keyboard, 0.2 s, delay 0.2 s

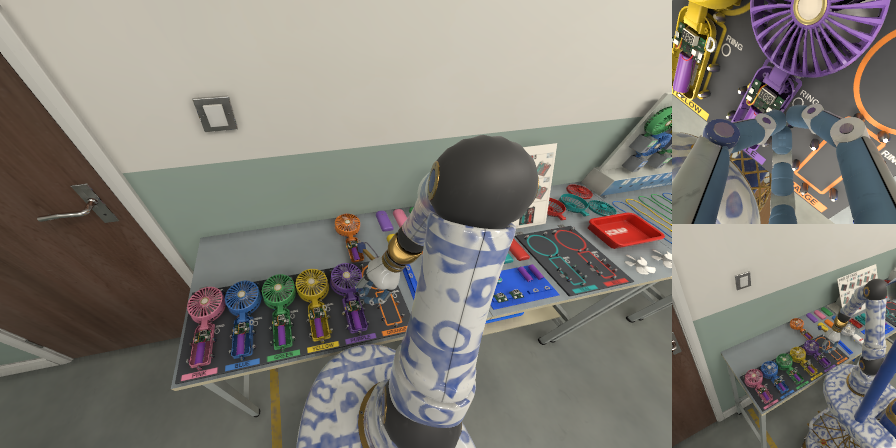R 86 671 357, -37 93 -9, 90 38 20, 4, tips 0 -7 146, 11 5 147, -11 4 147. Base. Camera 730, 0 73 69, 100 0 0

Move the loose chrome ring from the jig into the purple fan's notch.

> d1 x4
